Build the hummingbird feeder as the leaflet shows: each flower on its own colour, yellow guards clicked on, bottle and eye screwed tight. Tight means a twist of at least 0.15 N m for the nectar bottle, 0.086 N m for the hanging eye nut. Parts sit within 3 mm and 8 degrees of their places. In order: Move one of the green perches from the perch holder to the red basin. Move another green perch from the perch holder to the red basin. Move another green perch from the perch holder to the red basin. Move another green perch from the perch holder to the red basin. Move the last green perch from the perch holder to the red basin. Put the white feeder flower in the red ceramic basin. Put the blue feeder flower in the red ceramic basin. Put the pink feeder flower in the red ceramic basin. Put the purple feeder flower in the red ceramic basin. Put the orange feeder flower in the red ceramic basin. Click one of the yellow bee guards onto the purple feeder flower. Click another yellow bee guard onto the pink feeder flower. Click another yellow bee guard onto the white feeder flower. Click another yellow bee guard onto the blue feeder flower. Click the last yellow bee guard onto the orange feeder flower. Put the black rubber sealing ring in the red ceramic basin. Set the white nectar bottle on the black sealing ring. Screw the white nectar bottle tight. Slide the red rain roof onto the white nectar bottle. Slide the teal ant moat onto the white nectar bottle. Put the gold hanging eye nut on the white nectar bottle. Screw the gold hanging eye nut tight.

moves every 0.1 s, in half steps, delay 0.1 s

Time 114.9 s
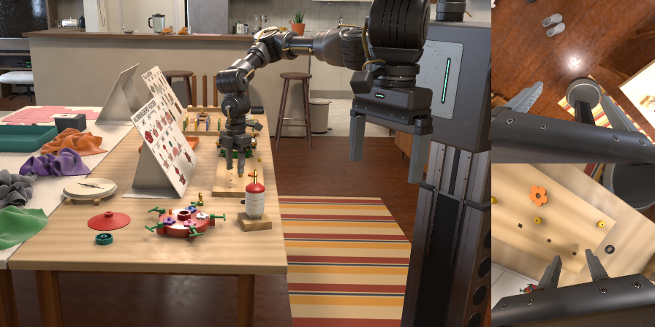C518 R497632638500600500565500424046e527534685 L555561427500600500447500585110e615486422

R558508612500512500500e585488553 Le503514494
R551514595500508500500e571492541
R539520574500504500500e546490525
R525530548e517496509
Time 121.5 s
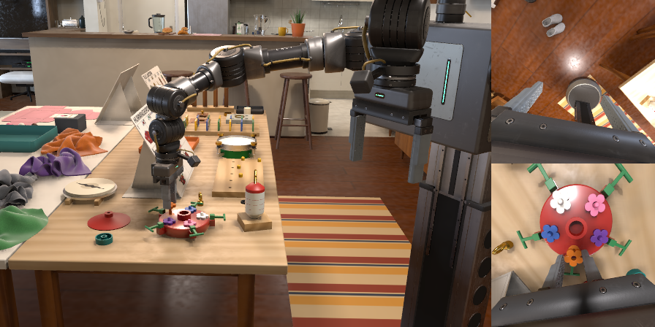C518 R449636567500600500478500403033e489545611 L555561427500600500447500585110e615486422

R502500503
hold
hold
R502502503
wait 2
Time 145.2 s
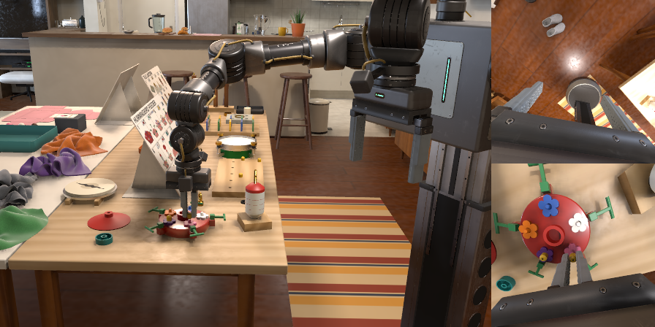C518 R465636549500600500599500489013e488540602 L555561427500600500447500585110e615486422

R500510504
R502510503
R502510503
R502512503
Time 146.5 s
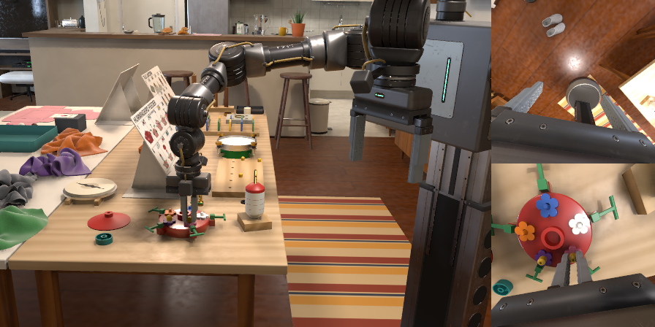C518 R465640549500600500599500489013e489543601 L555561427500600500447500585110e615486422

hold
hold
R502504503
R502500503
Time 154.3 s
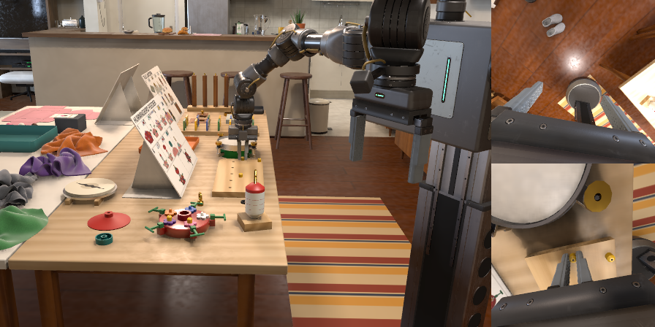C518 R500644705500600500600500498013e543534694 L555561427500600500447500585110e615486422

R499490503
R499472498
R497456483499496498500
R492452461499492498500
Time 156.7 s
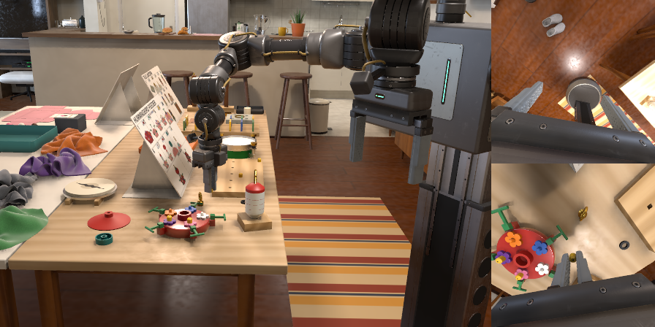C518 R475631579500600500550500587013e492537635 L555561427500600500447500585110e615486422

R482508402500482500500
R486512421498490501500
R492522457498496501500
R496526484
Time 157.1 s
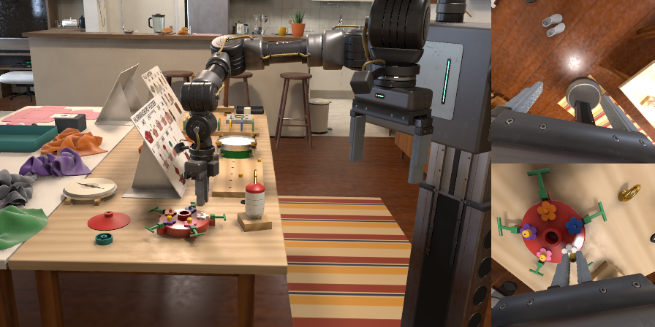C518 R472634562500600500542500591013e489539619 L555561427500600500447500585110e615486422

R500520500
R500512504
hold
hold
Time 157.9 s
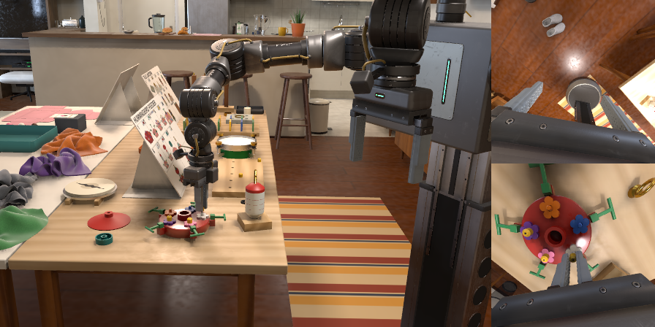C518 R472636562500600500542500591013e489541618 L555561427500600500447500585110e615486422

hold
hold
R502498503
hold
hold
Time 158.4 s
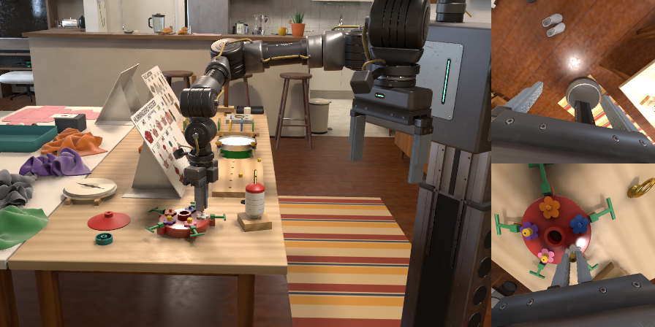C518 R472636562500600500542500591013e489541618 L555561427500600500447500585110e615486422

hold
R504508503
R505512502
R503512501
R501510502500500500500
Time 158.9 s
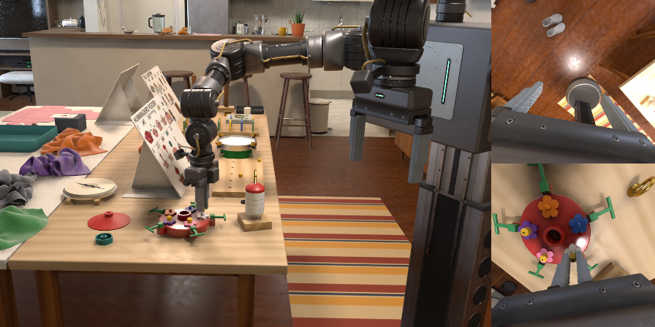C518 R473637562500600500542500591013e489541618 L555561427500600500447500585110e615486422

R501512502
R501512502
R502510503
hold
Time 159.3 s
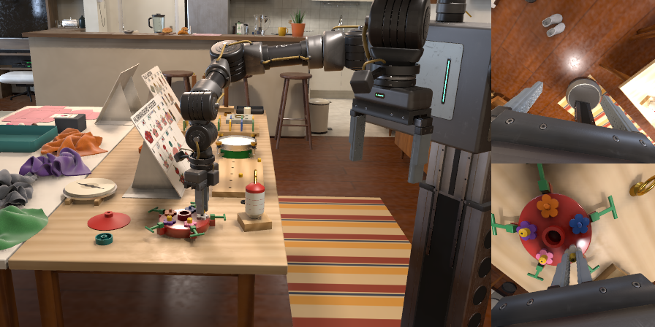C518 R473638562499600500542500591013e489542617 L555561427500600500447500585110e615486422

hold
hold
R502506503
R502510503
R502512503
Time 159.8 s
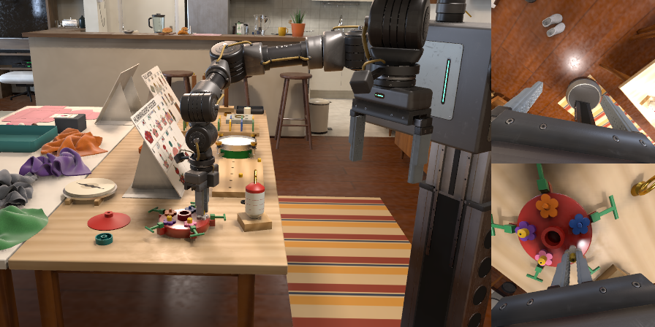C518 R473639562499600500542500591013e489543617 L555561427500600500447500585110e615486422

R502510503
R504510503
hold
R504506503
R504502503
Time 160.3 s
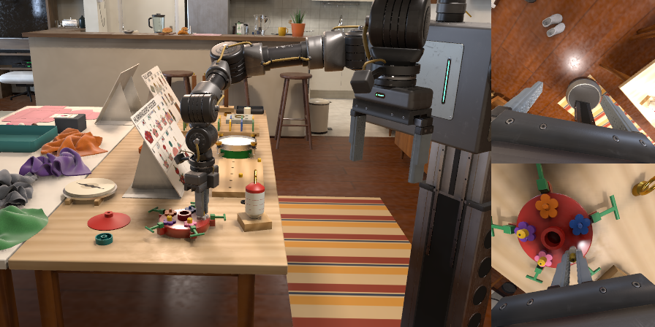C518 R472640562499600500542500591013e489543617 L555561427500600500447500585110e615486422

R504500503
R504496503
hold
hold
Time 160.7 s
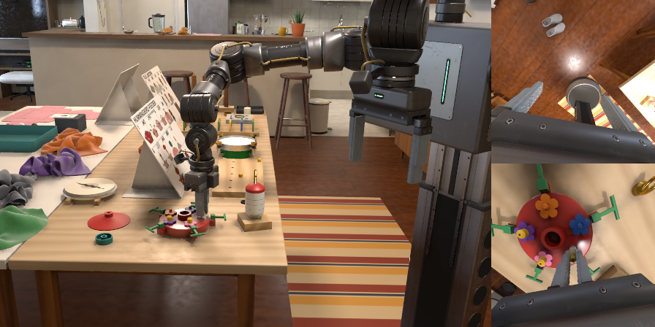C518 R473640562500600500542500591013e489543617 L555561427500600500447500585110e615486422

hold
R501502502
R501504502500500500515
R501504502500500500508
hold
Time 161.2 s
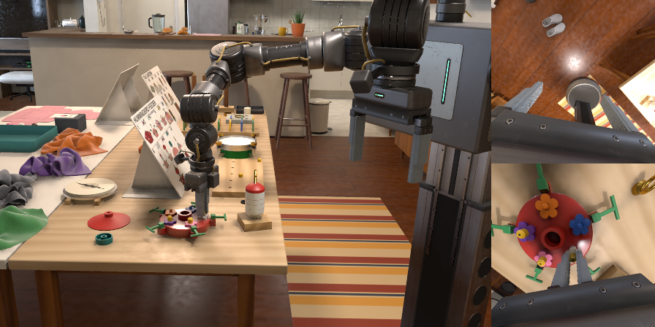C518 R473640562500600500542500591017e489543617 L555561427500600500447500585110e615486422

hold
R500500504
R500486504
R502472508500500500504e496474481
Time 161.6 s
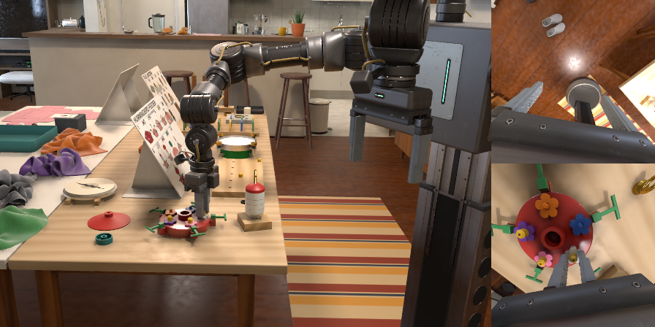C518 R473640562500600500542500591021e489543617 L555561427500600500447500585110e615486422

R509468532
R518474561500498500500
R528484594500496500500
R534492614500494500500
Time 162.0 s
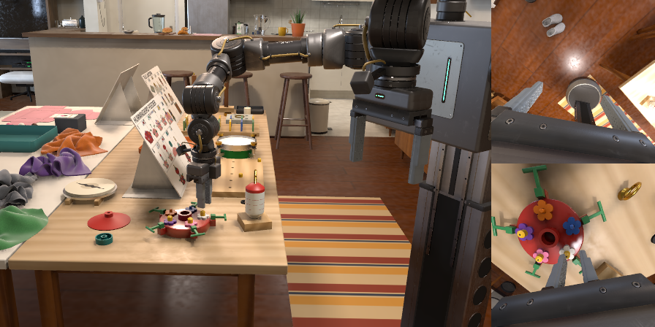C518 R475633569500600500541500591025e490538628 L555561427500600500447500585110e615486422

R537500624499494498500
R537502628499494498500
R538502625500494500500
R538502625500494500500
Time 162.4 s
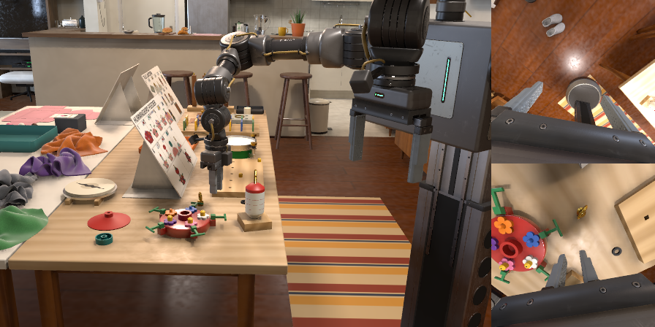C518 R483632594500600500537500593025e499537653 L555561427500600500447500585110e615486422

R540504624500494500500
R539504627499494498500
R537504624499494498500
R537504628500494500500
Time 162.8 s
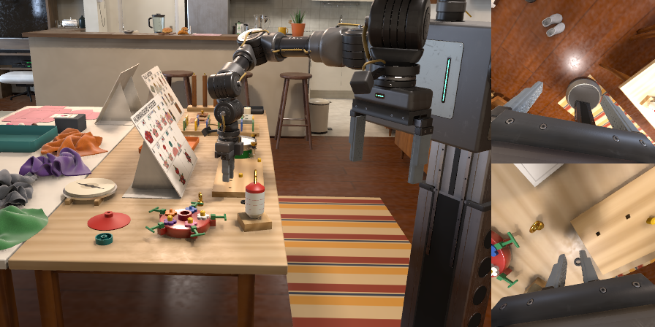C518 R490632619500600500533500594025e515536674 L555561427500600500447500585110e615486422

R539504627500492500500
R539502627500492500500
R539502627500494500500
R538504625500494500500e585494549 Le505508493
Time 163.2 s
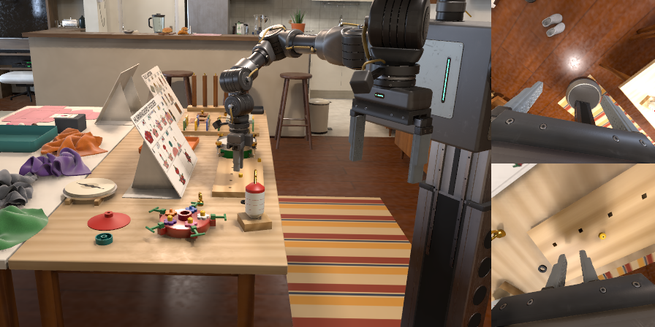C518 R498632644499600500528500596025e535532690 L555561427500600500447500585110e615486422

R537506628501494497500
R536506626499494498500
R537504628500494500500
R538504625500494500500e571492524
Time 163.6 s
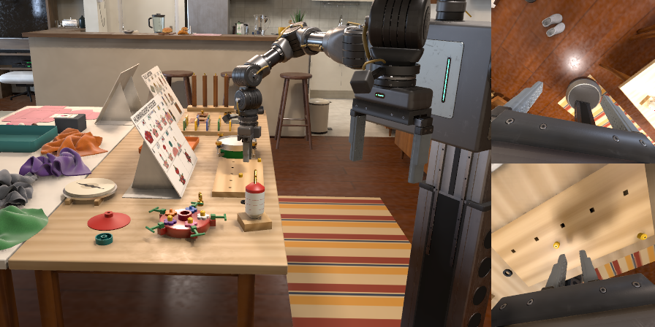C518 R506632670500600500524500597025e553531698 L555561427500600500447500585110e615486422

R538506621500494500500
R535510616500494500500
R529516596
R522524577
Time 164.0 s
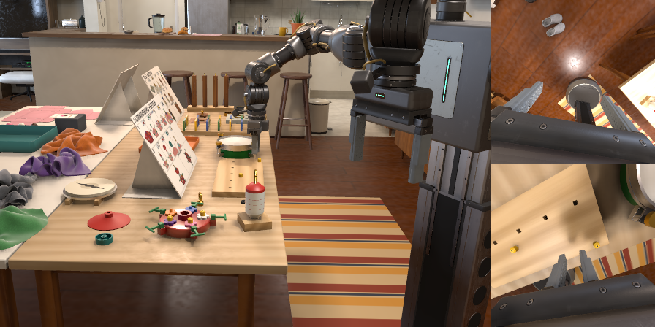C518 R513633693500600500519500598025e563529701 L555561427500600500447500585110e615486422

R511530544
R506532522e501506502
R501524506e501504502
R499514503e504500503
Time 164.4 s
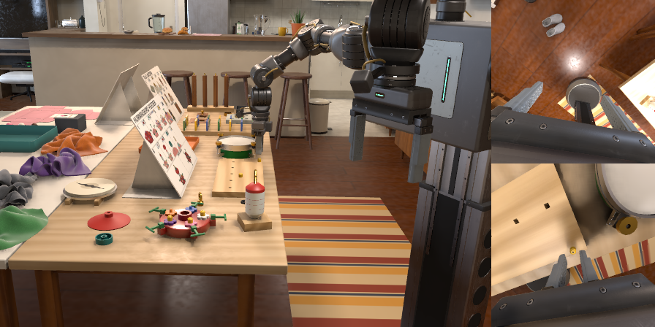C518 R516638701500600500519500598025e562531700 L555561427500600500447500585110e615486422

Re506500503
hold
R499506503500500500500
hold
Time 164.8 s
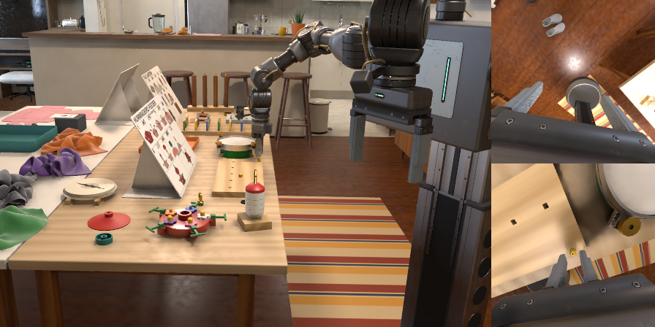C518 R516638701500600500519500598025e563531700 L555561427500600500447500585110e615486421

hold
hold
hold
hold
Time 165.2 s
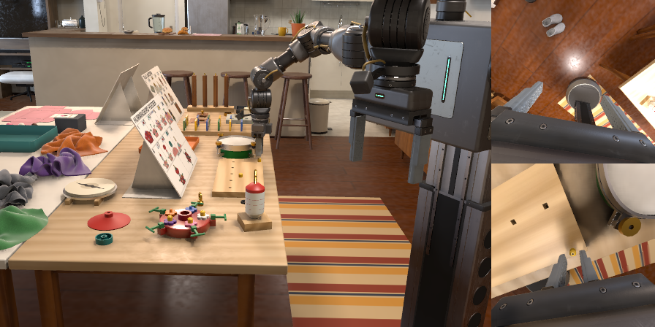C518 R516638701500600500519500598025e563532700 L555561427500600500447500585110e615486422

R499508503
R499510503
hold
hold
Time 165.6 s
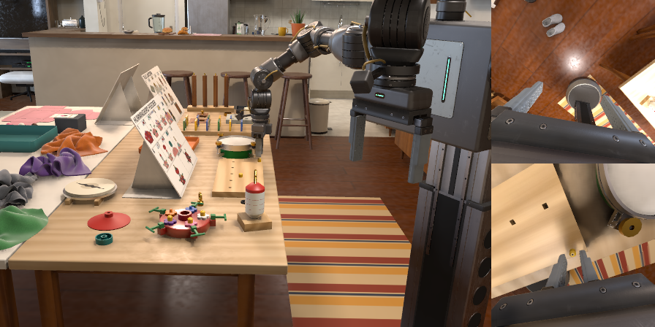C518 R516639701500600500519500598025e562532700 L555561427500600500447500585110e615486422

hold
R499516503
R498528501
R498532501
R499530503
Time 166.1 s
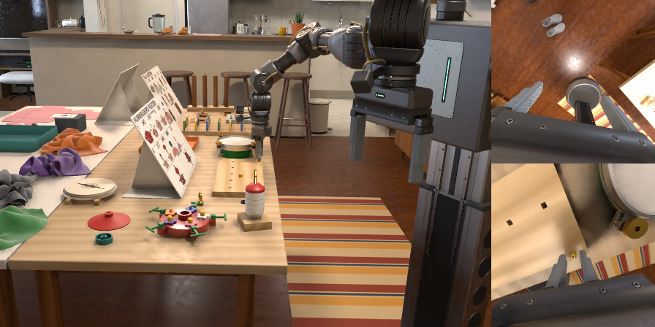C518 R515642701500600500519500598025e560533700 L555561427500600500447500585110e615486422

R499520503
hold
hold
R500506504500500500475
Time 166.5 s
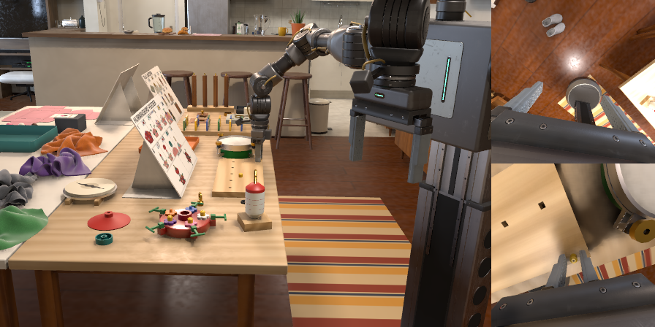C518 R515644701500600500519500598025e559533700 L555561427500600500447500585110e615486422

hold
hold
hold
R501506502
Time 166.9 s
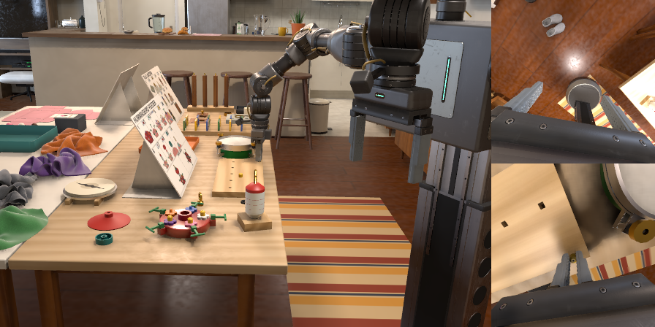C518 R515644701500600500519500598013e559533700 L555561427500600500447500585110e615486422

hold
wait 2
R499490503
R497470499
R492454482499496498500
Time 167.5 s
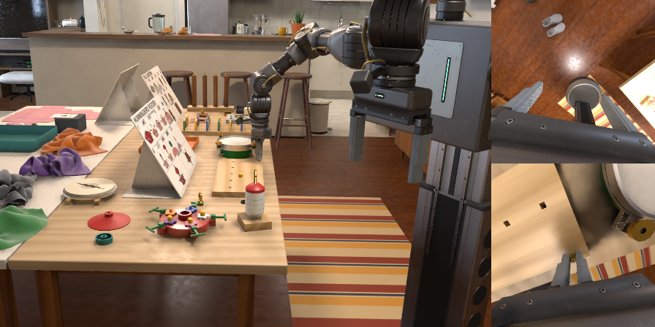C518 R515641701500600500519500598013e561532700 L555561427500600500447500585110e615486422

R483448457499490498500
R467458425500482500500e490486499
R456474396498476501500e466500492
R449490380497472499500e436506483
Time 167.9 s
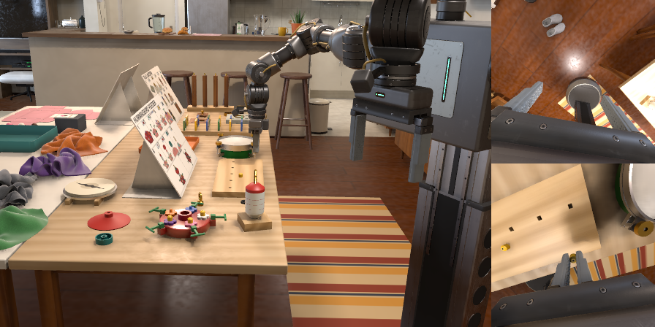C518 R510631686499600500508500600013e559530700 L555561428500600500447500585110e615486421

R448498378499470498500e417506475
R447504374500468500500e403512465
R447504374500468500500
R448504375497468499500
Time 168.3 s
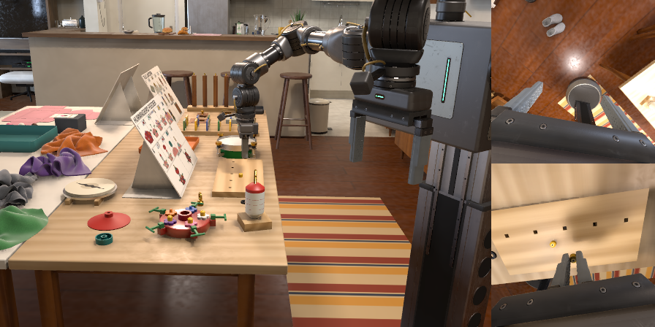C518 R500631664500600501489499599013e547531696 L555561427500600500447500585110e615486421

R449506380497470499500
R450506379497470499500
R449504377500470500500
R447504374500470500500e386510399
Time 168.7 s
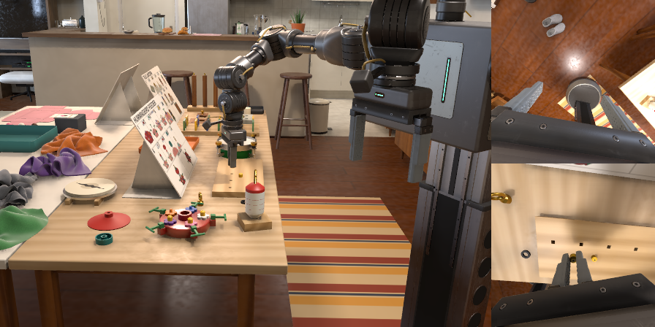C518 R489631635500600500465500594013e522535681 L555561428500600500447500585110e615486422

R447502374500470500500e393506390
R447502374498468501500e399504380
R450504379500468500500
R449502380500470500500
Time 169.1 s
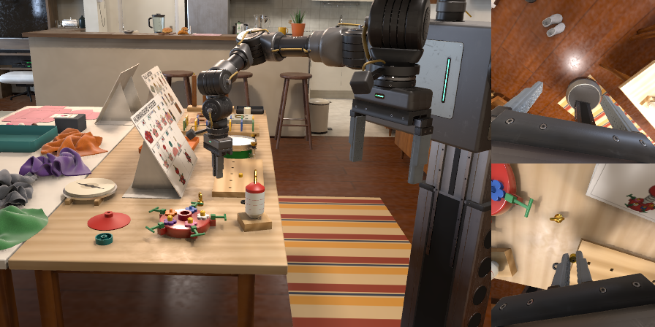C518 R479631612500600500447500585013e508536666 L555561427500600500447500585110e615486422

R449502377498470501500
R449504377498472501500
R454506386500474500500
R459508399500482500500
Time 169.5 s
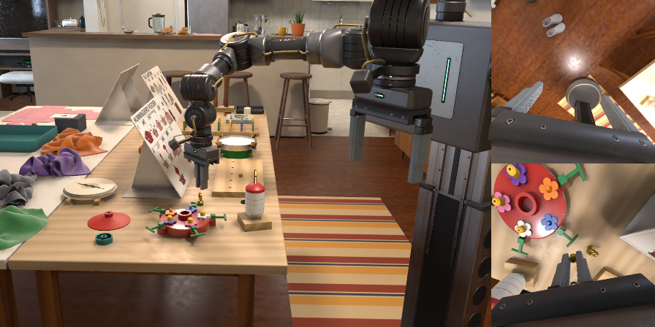C518 R468631584501600500430500571013e492538637 L555561427500600500447500585110e615486422

R468512422498488501500
R482520455
R491526484
R497522499
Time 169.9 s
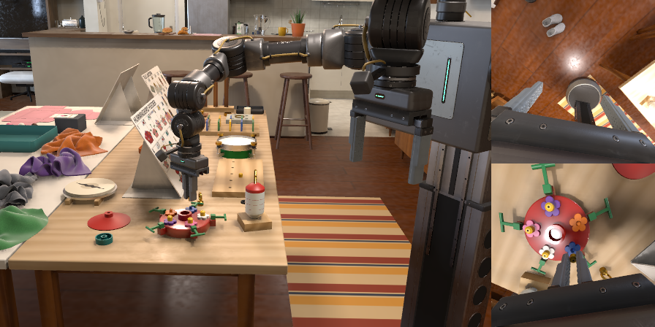C518 R463634572501600500426501567013e490540624 L555561427500600500447500585110e615486422

hold
R501506502
hold
hold
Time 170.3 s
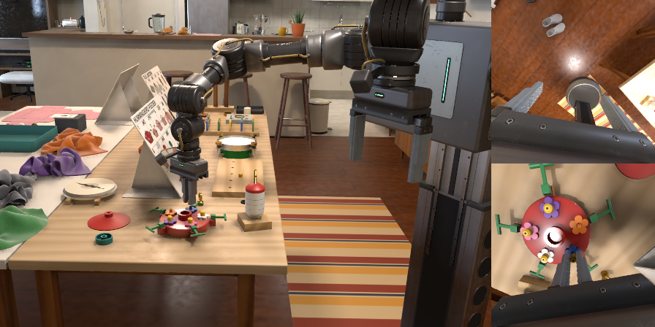C518 R463636572500600499426501567013e490541624 L555561427500600500447500585110e615486422

R500502504
hold
hold
hold
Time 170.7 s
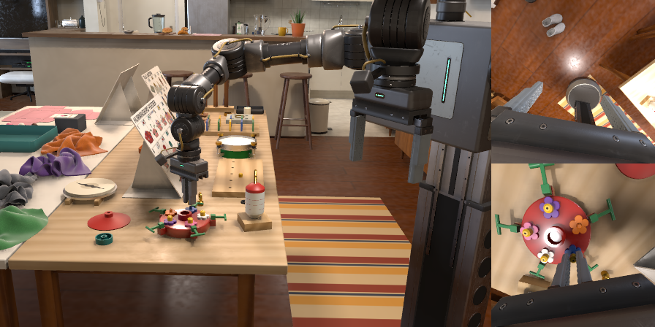C518 R463636572500600499426501567013e490541624 L555561427500600500447500585110e615486422

hold
hold
R501498502
hold
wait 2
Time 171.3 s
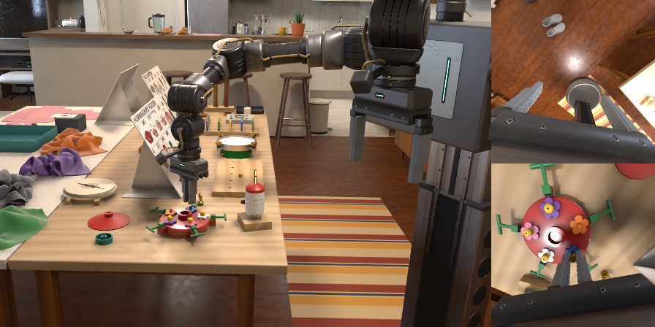C518 R463635572500600499426501567013e490541624 L555561427500600500447500585110e615486422

R504508503
R504512503
R504512503501500502500
R502510503
R502512503500500500500
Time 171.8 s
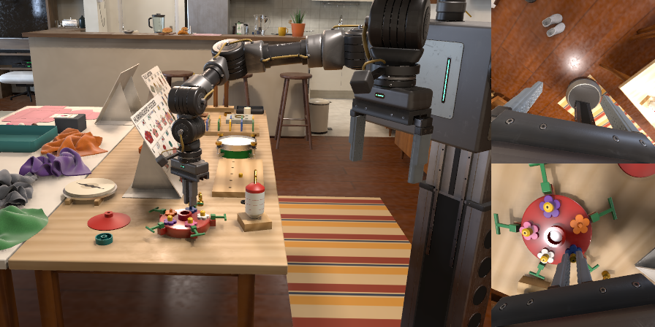C518 R463637572500600500426500567013e490542624 L555561427500600500447500585110e615486422

R501512502
hold
R502508503
hold
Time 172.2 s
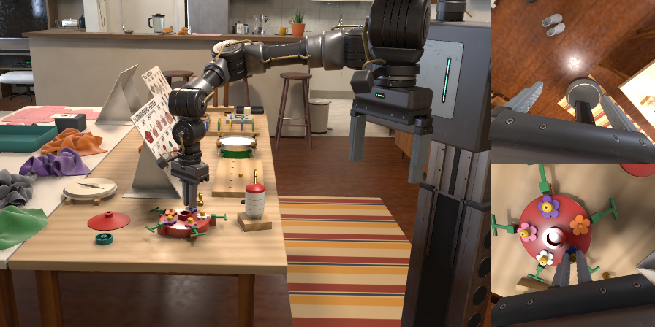C518 R463638572500600500426500567013e490543623 L555561427500600500447500585110e615486422

hold
hold
R502506503
R502510503
R502512503
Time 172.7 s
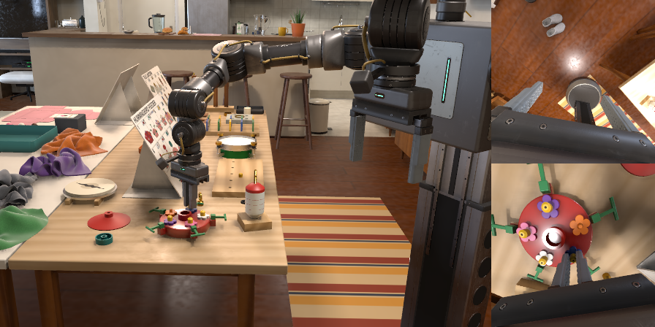C518 R463639572500600500426500567013e490543623 L555561427500600500447500585110e615486422

R502510503
R504510503
hold
R504506503
R504502503
